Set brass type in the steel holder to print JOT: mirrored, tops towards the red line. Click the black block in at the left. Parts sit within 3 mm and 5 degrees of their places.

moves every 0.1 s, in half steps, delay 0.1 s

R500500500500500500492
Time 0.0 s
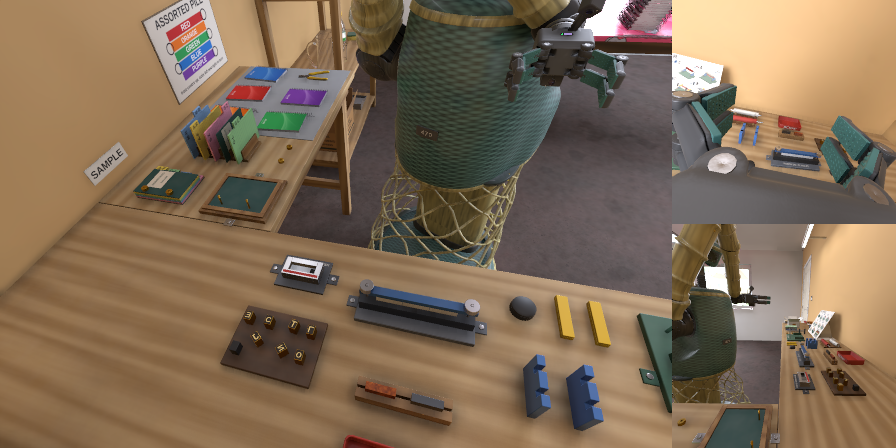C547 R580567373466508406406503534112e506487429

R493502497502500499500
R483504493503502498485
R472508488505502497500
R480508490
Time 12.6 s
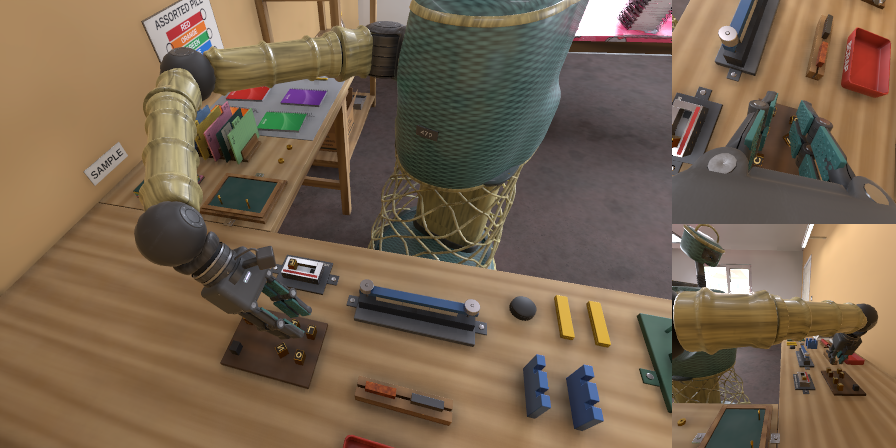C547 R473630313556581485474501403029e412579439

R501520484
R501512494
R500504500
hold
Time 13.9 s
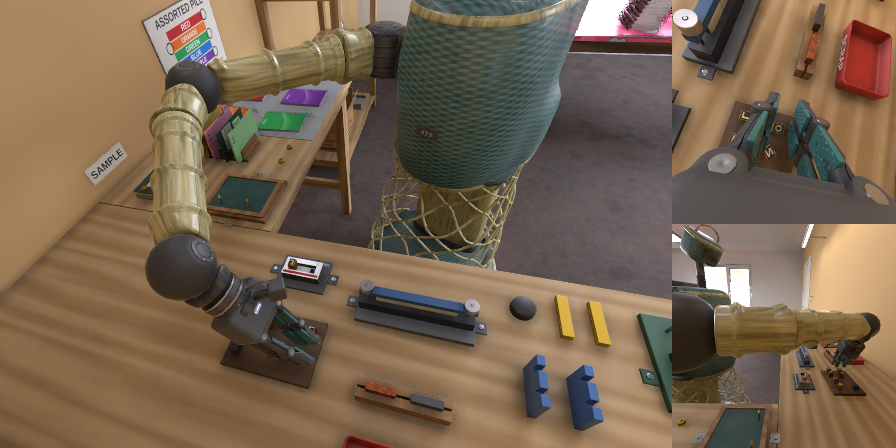C547 R477636307556582485475500403022e415583433

R502516499
R500514500500500500497
R500510500
hold
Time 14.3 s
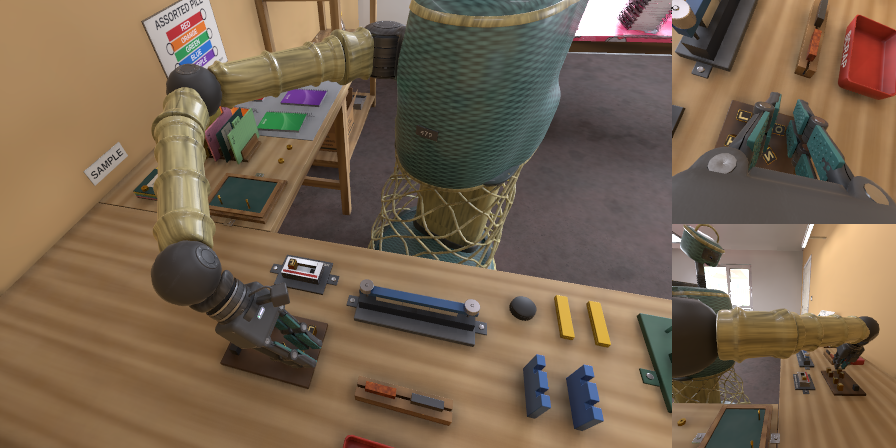C547 R477639306556581485475500403019e415584432

hold
R500500500500500500497
hold
R500500500500500500493
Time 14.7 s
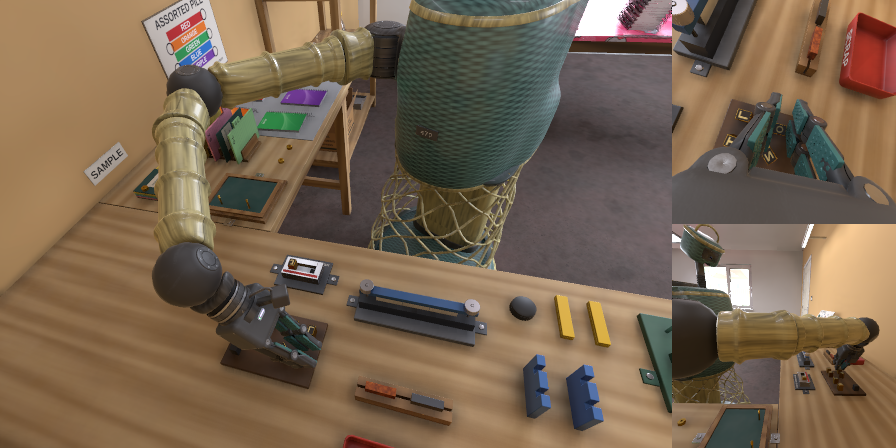C547 R477640306556581485475500403018e415585432

hold
hold
R501496502
R503490500
R502480499
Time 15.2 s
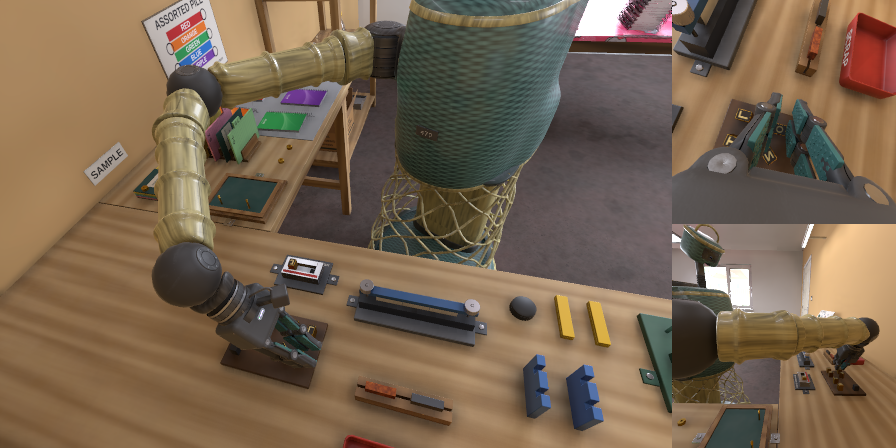C547 R477640307556581485475500403017e415585432

R500474500
R500472500
R500474500
R502480499
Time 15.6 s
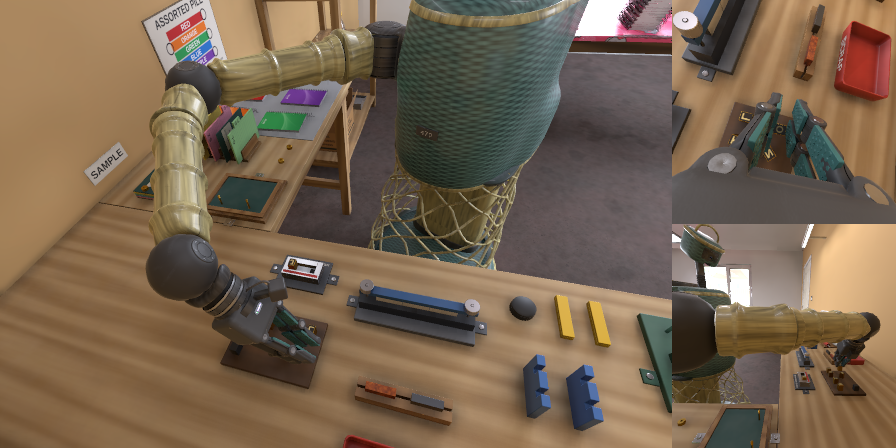C547 R477635307556581485475500403017e415582432

R502488499
hold
hold
hold
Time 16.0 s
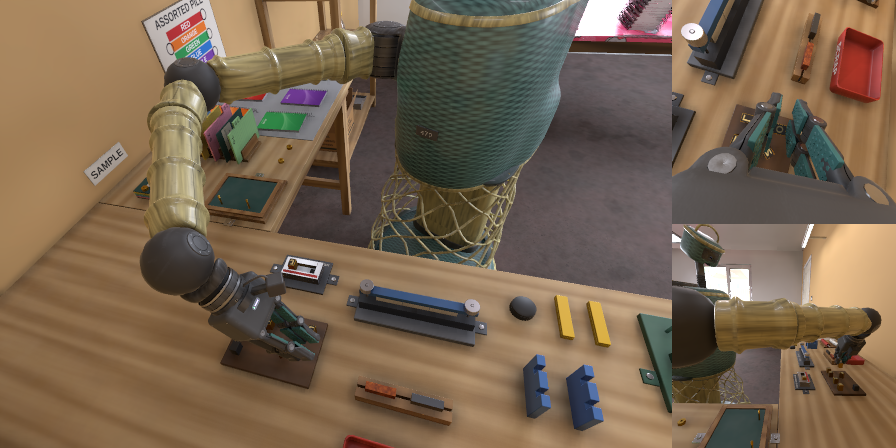C547 R477632306556581485475500403017e415581432

R500492510
R500484520
R498478546
R495480572
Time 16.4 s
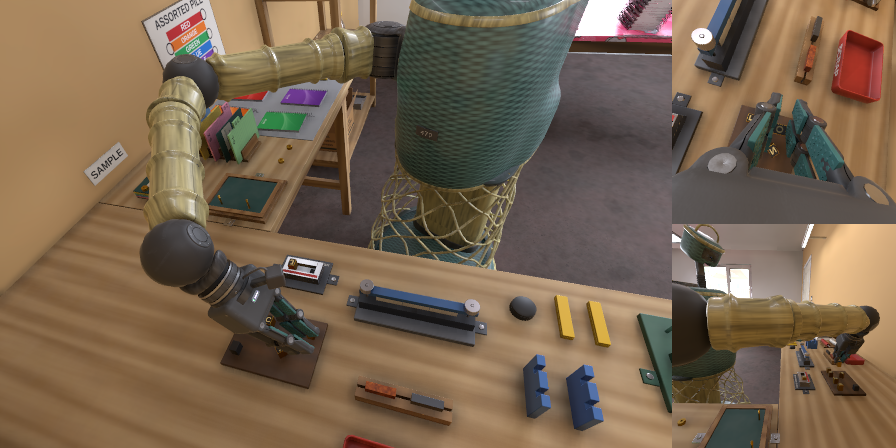C547 R477630310556581485474500403017e414580434

R494484598
R493490613500500497500
R493498621500502497500
R493504618
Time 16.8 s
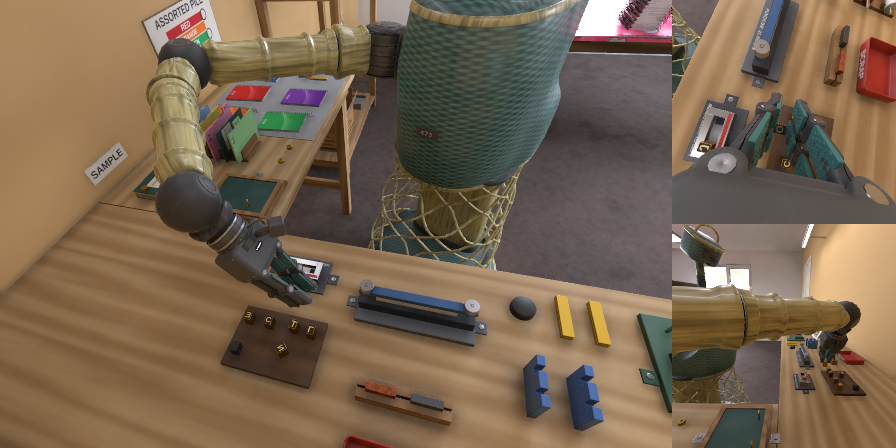C547 R475627331556581484473499404017e406578453

R493510603
R494516585
R498524553502500499500
R499530526
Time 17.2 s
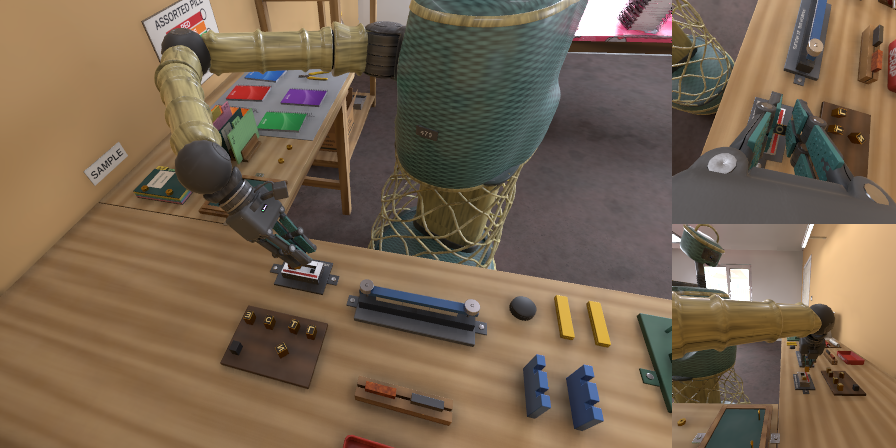C547 R474630352556581483473499404017e400579474

R500524507
R501512502
hold
R500500500
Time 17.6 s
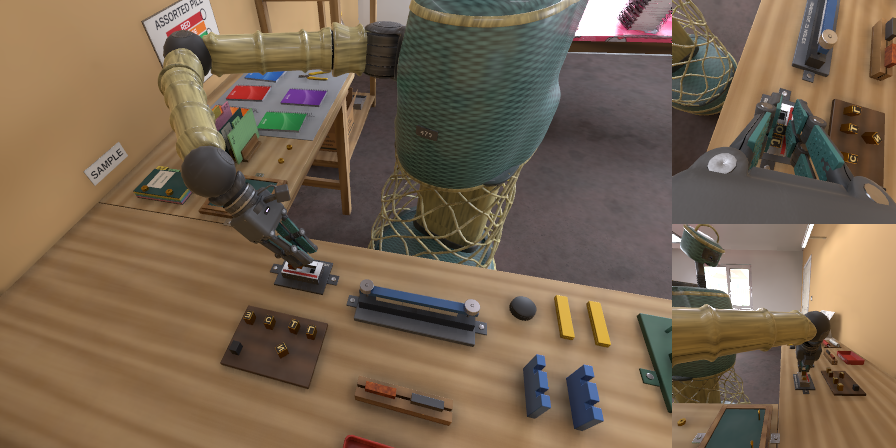C547 R474634354557581484473500404017e399581477

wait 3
R500502500
R500504500
R500504500
R500504500
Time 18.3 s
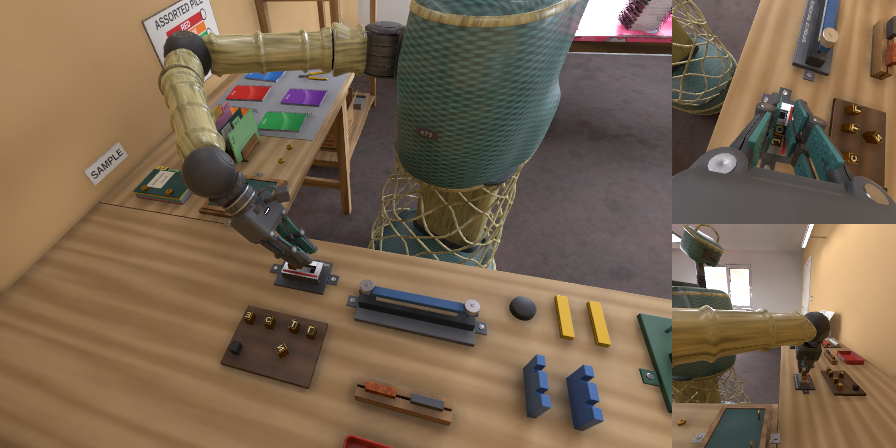C547 R473635354557581484473500404017e399581477

R500506500
R500510500
R500512500
R500512500
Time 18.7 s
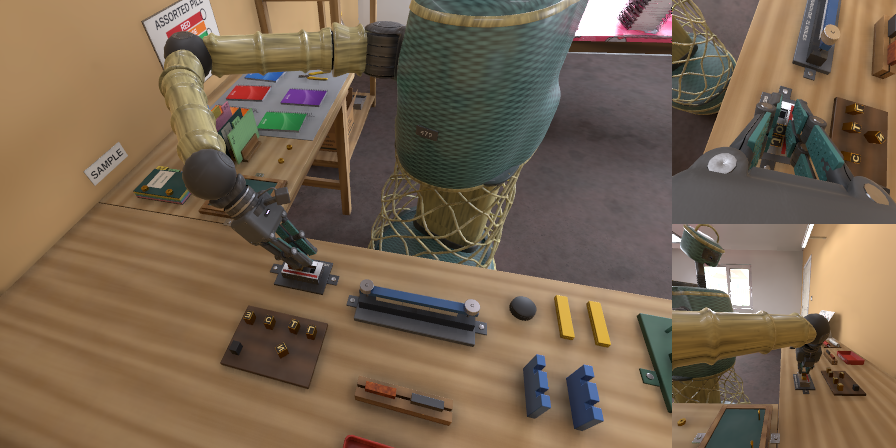C547 R473636354557581483473499404017e399582477

R498508501
R496504501
hold
R498500501
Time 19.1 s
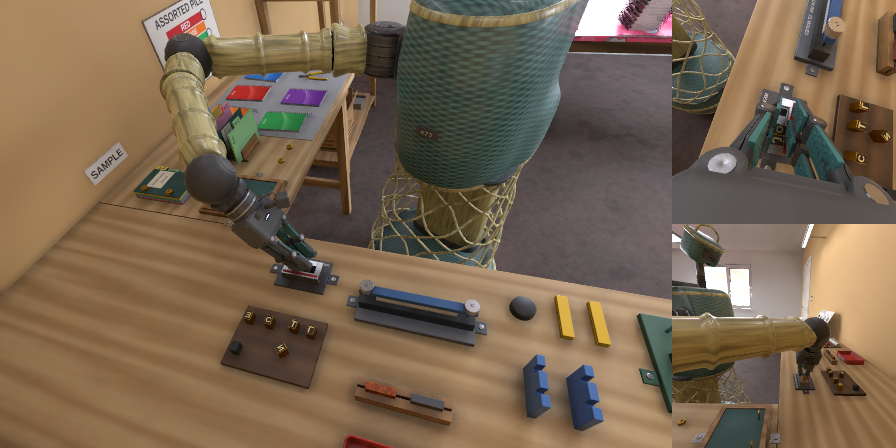C547 R473638354557581484473500404017e399583477

hold
hold
R500500500501500502511
R503498500
R503486500
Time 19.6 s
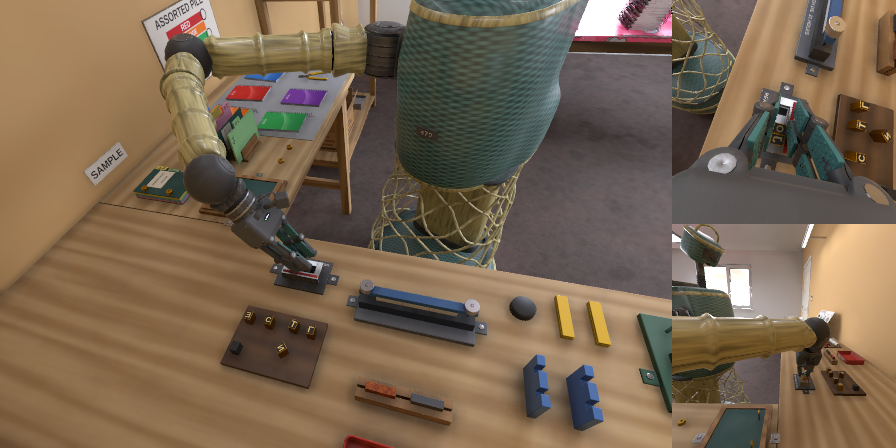C547 R473638354557581484473500404028e399583477

R502472496
R500458476500502500500
R497454448501506502500
R497466416501510502500
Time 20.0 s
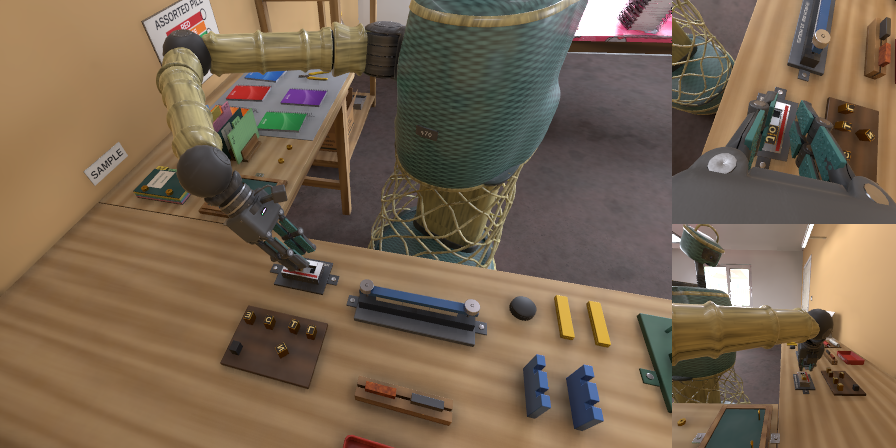C547 R473631351556581483472500404028e400580475

R496482395500512503500
R493502394501512504500
R494514409501510504500
R497524438500508503500
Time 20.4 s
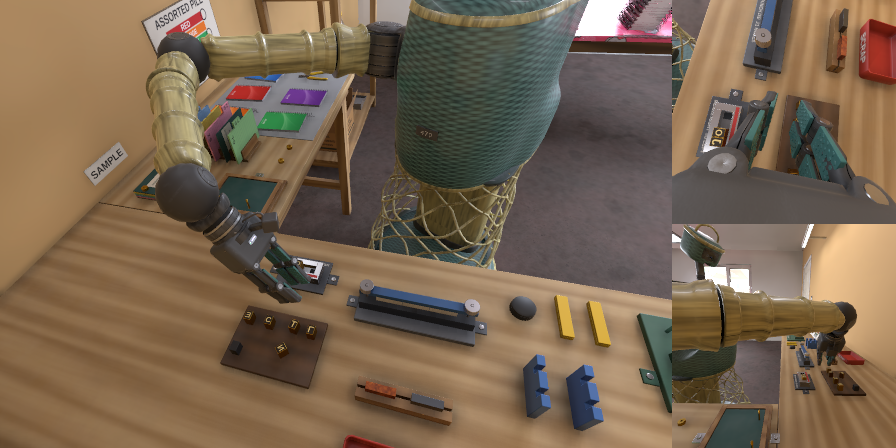C547 R471629329553582480464500407028e404576459

R499530464
R498522487
R499512496
R502504499500502500500
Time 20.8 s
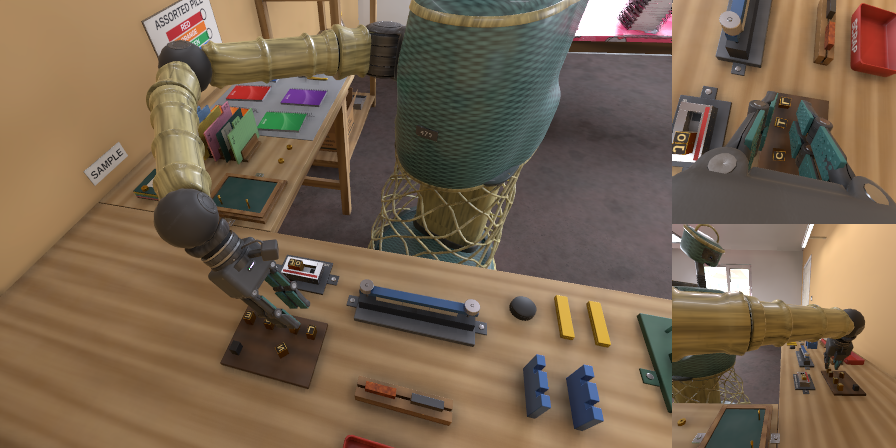C547 R471634322552583478462500408028e407578451

hold
hold
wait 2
R502508496500498500497
R505516494500498500494
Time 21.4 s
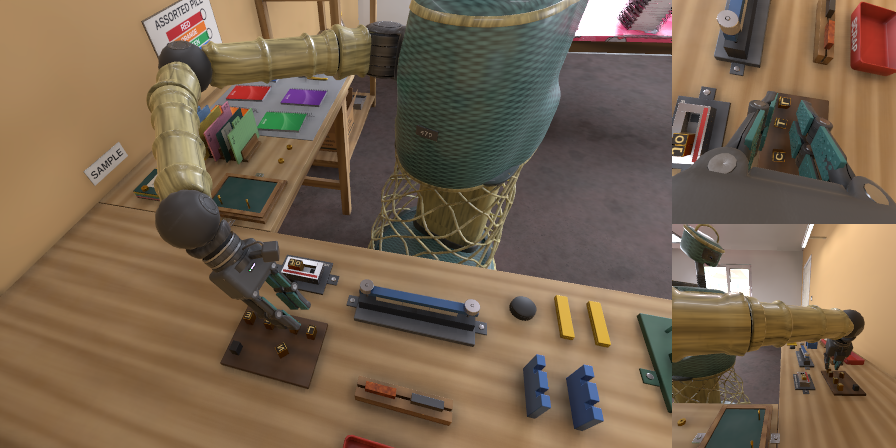C547 R471634322552583478461500408028e407578451

R505520494
R500518497
R500514500
R500512500500500500497
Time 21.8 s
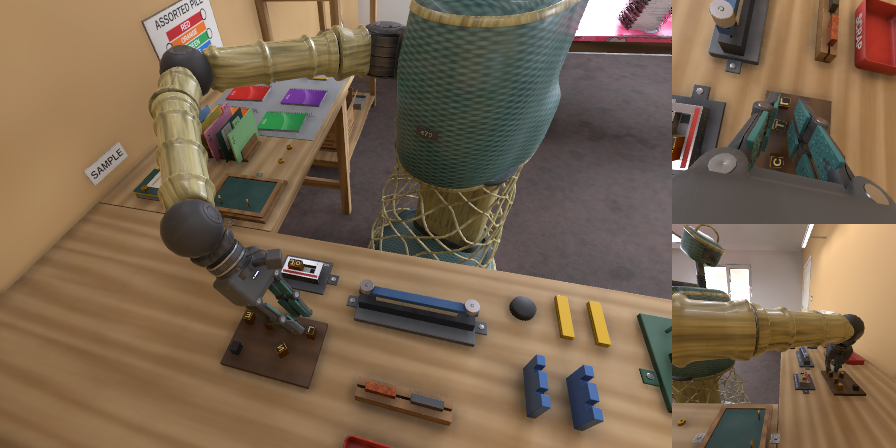C547 R472638321552583479462500408022e407580449

R500508500
R500504500
R500502500500500500497
hold
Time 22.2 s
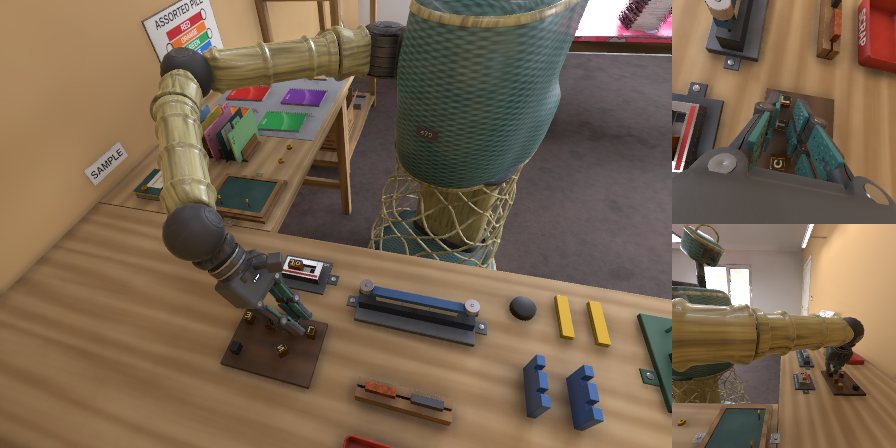C547 R472640321552583479462500408019e407581449

R501502502500500500493
hold
R500500500
R500498500
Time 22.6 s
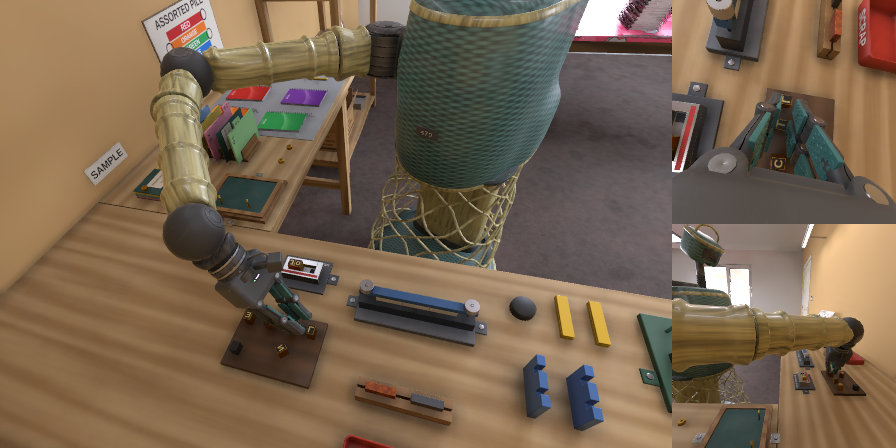C547 R472640321552583478462500408017e407581449

R502492499
R502480499
R500472500
R501470502
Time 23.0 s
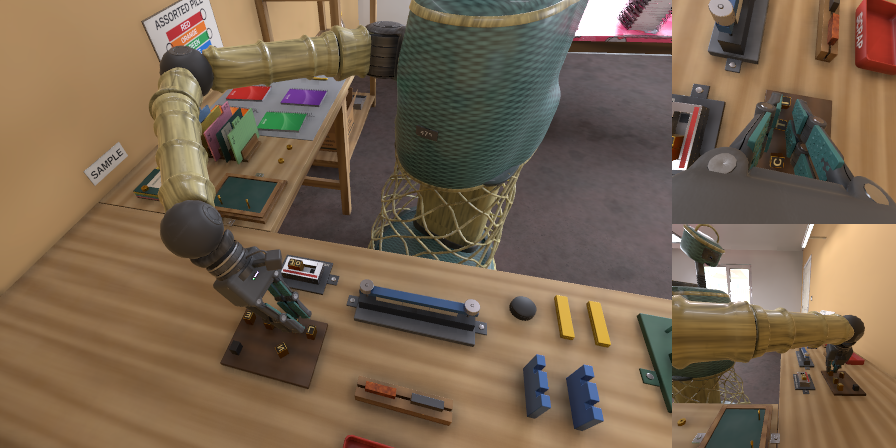C547 R472637321552583479462500408017e407581449

R500474500
R502482499
R502490499
hold
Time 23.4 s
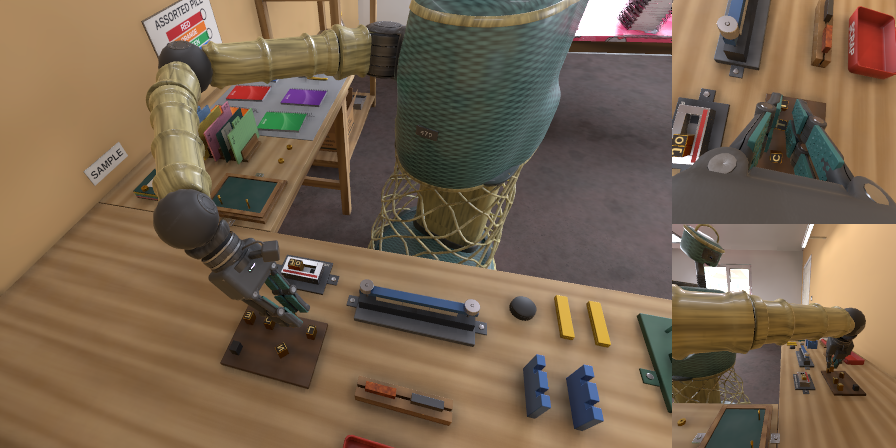C547 R472633321552583479462500408017e407578449

R500498500
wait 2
R501494502500506500500
R501488504500514500500
R503484508500528500500
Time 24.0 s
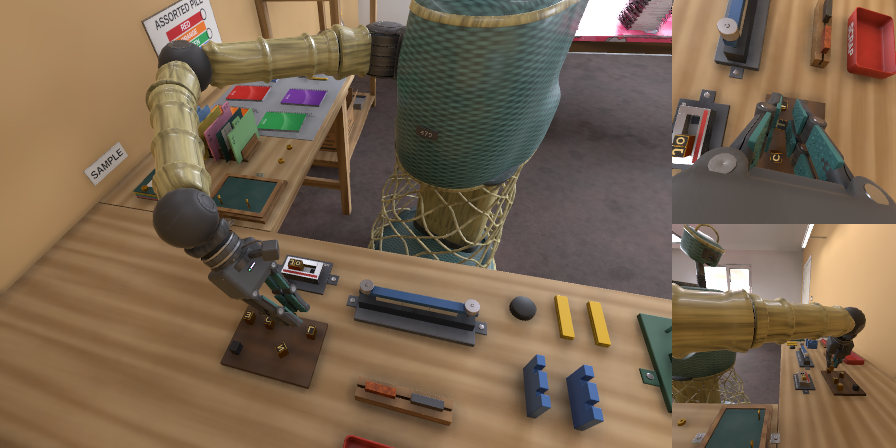C547 R472632321552583478460500408017e407577450

R504484512500542500500
R503486518500556500500
R504486519500564500500
R504490519500564500500
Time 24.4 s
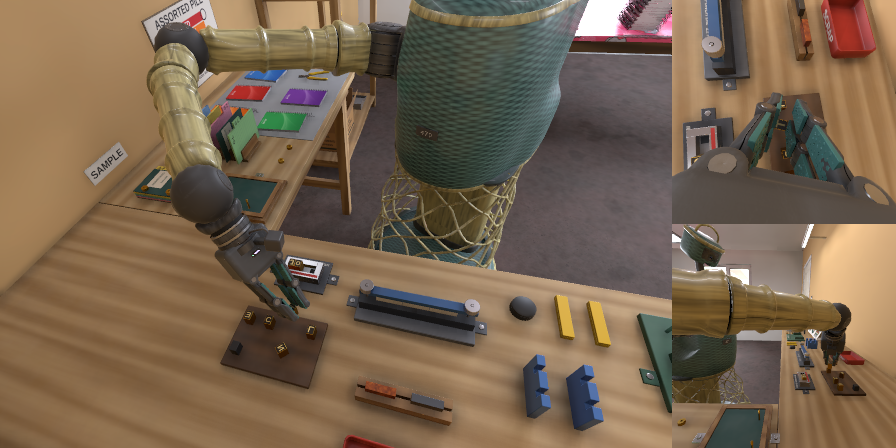C547 R472629324543583463435500424017e406569458

R503492518500558500500
R502494516500556500500e520426515
R502496516500556500500
R503496518502554499500
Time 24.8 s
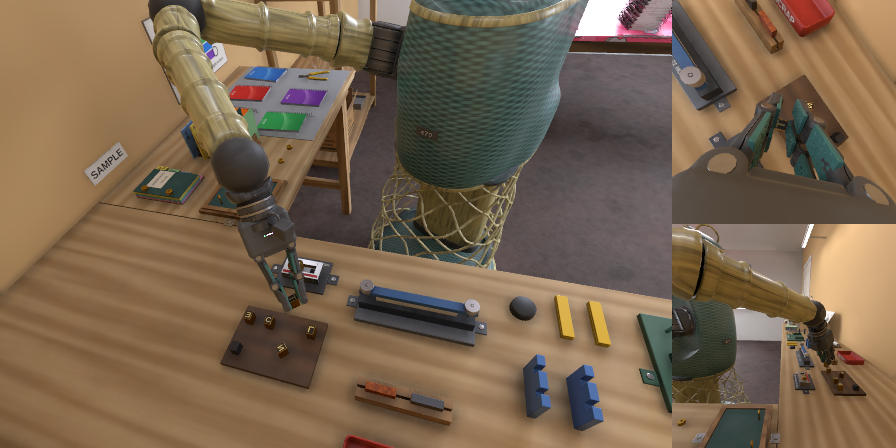C547 R472627328522582448408500461017e409552464

R503496518502556499500e521454492
R501496519500560500500e517472486
R501498522500564500500e523472474
R503498525502568499500
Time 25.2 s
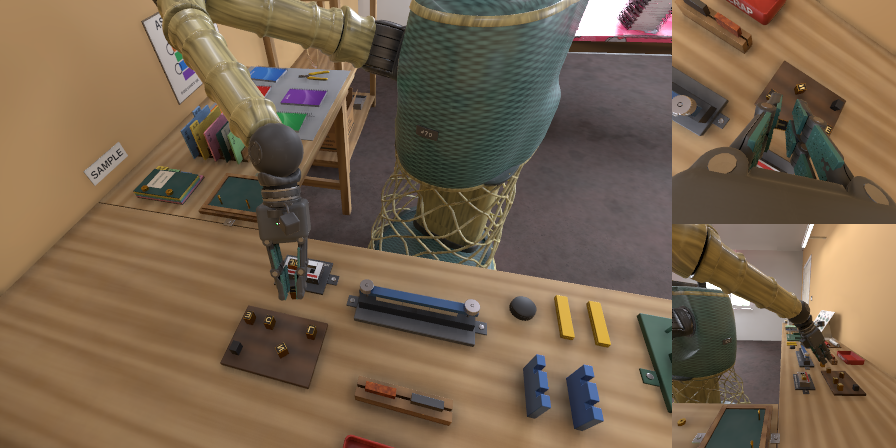C547 R473627332499582443400501502017e414542463

R504498527502574499500
R503498528500576500500
R504500529500578500500
R505502531502578499500
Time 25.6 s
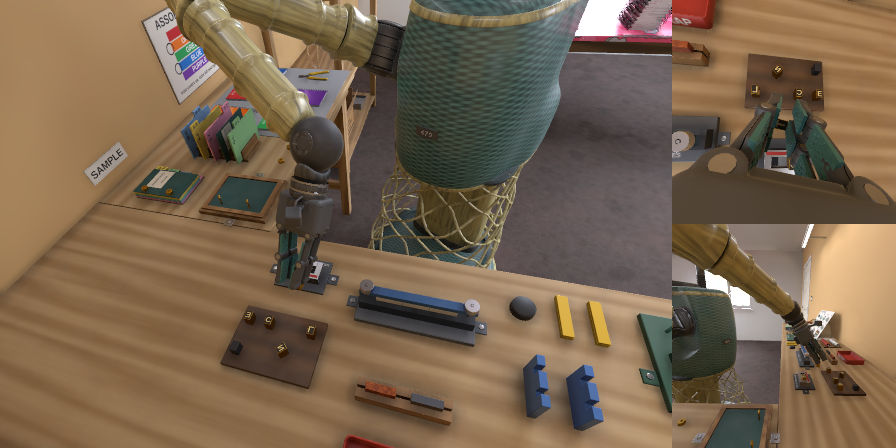C547 R473627338471582451415502553017e421534454

R507502530503578500500
R508504531503576500500
R509504533502576499500e540492442
R507506534502576499500e533500447
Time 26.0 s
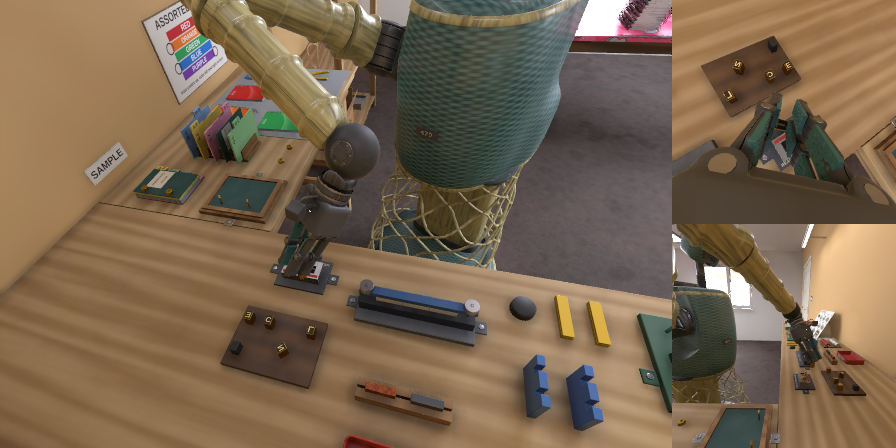C547 R474627344449582474457502590017e431528442

R508508531503572500500
R509510526503564500500
R509512523502554499500
R507518517502538499500
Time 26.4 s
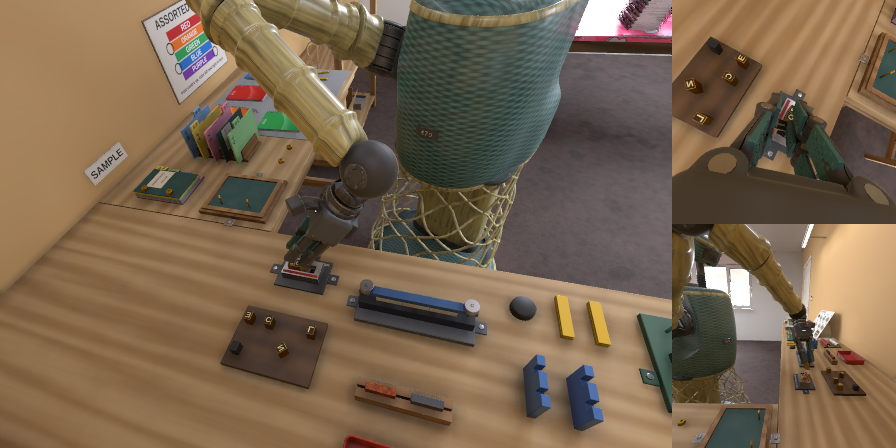C547 R475628351443582503509502600017e437527432

R504522509502520499500
R502518503502508499500
R501510502
hold
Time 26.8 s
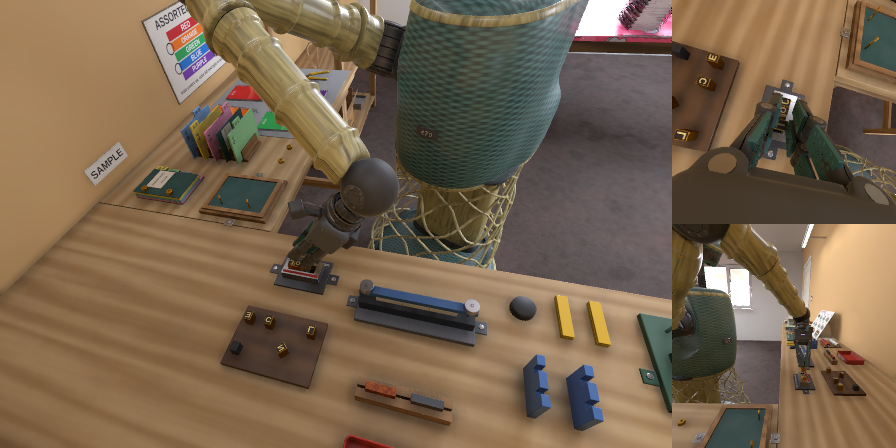C547 R476633353445582515527501596017e439530428

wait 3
R500500500
hold
hold
R496504501
R492508503
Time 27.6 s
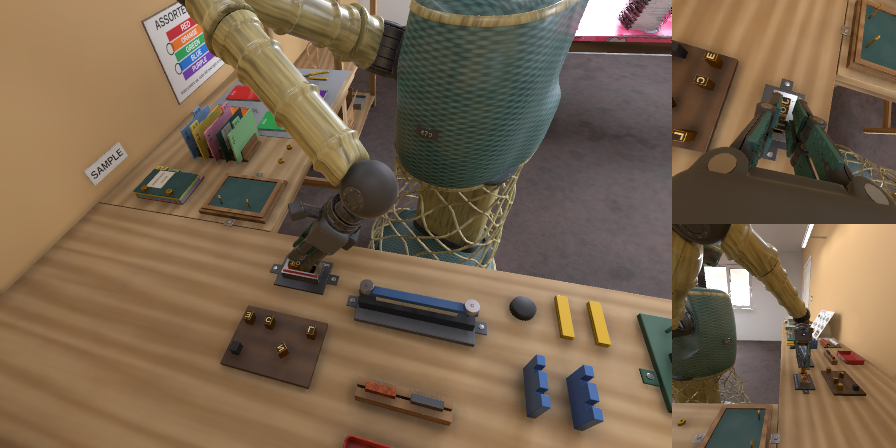C547 R476633353445583515527501596017e439530428

R491508504
R492506503
R498504501
R500504500
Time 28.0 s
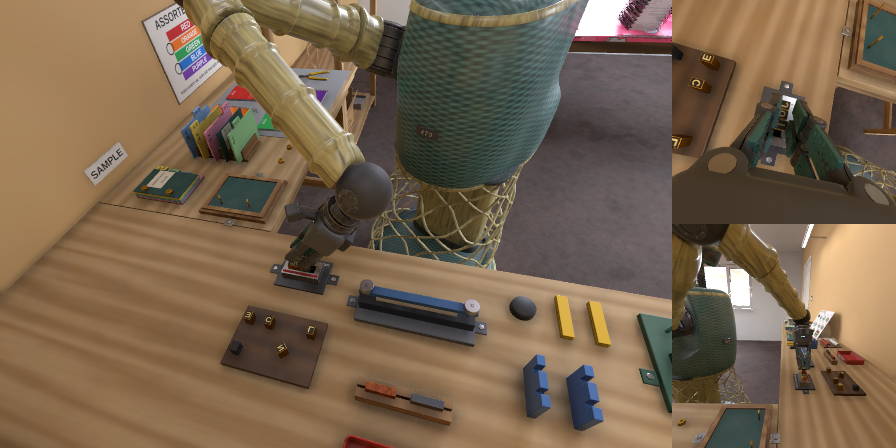C547 R474635354445583515527501596017e437531429

R500506500
R500510500
R500512500
R500510500
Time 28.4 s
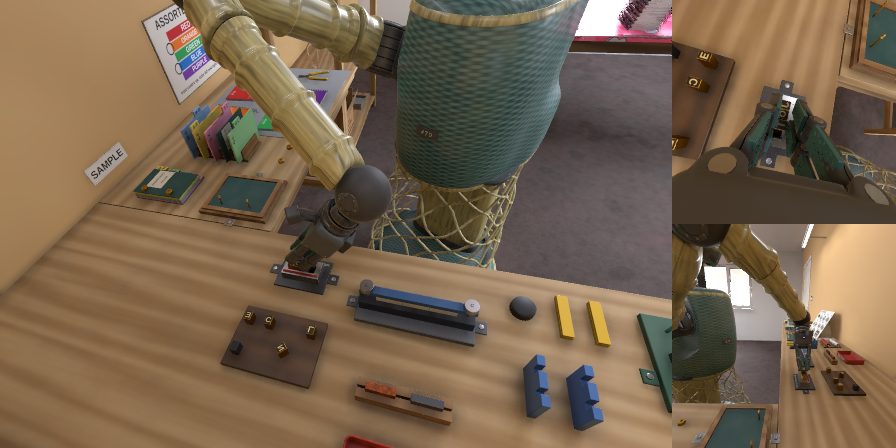C547 R474636354446583515527501596017e437531428

R498508501
R496504501
R496502501
hold
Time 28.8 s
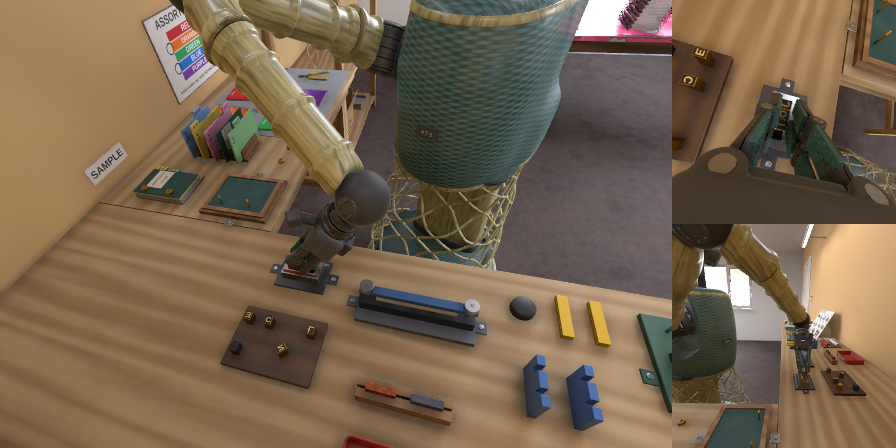C547 R473638354445583515527501596017e437532428

hold
R500500500500502500511
R502498499e496506501
R503490500
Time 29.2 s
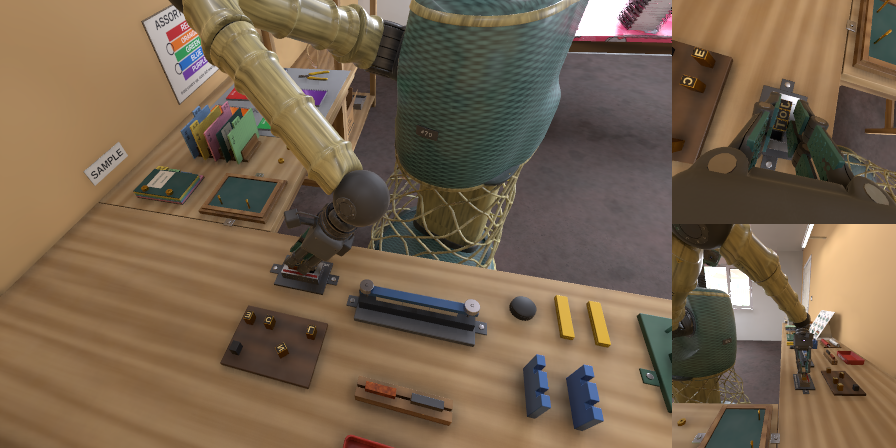C547 R473638354446583515528501596028e437532428

R499478498
R491464487
R480456468
R463464441
